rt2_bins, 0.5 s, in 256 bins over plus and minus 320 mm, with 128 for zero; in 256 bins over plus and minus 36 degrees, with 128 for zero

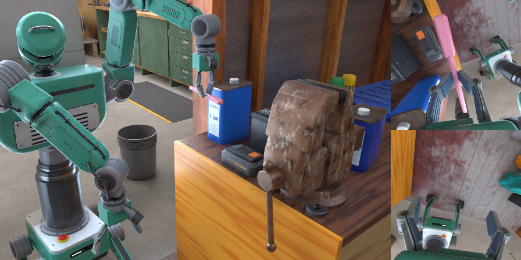R 543 -54 655, 0 0 -100, 0 -100 0, 116. L 446 371 976, 0 0 -100, -26 -97 0, 12. Base. Camera 1287 -446 1339, -68 62 -39, 68 74 0

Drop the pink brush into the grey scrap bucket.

0 128 128 128 128 128 128 0 128 128 128 129 127 128 255 77 129 135
